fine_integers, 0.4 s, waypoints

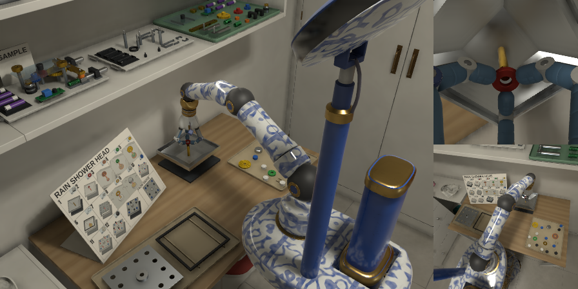R 684 -119 116, 7 5 -100, 94 32 9, 24, tips 0 -19 132, 17 10 131, -17 10 132. Base. Camera -332 851 1118, 53 -61 -59, -76 -65 -2
68408,-11938,11577,18158,25246,1316,2359,0,-1949,13169,1746,992,13131,-1695,1026,13150,0,0,0

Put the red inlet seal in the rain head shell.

68492,-11955,10813,18165,25233,1357,2534,0,-2101,13159,1848,1050,13122,-1798,1041,13144,-9,11,2
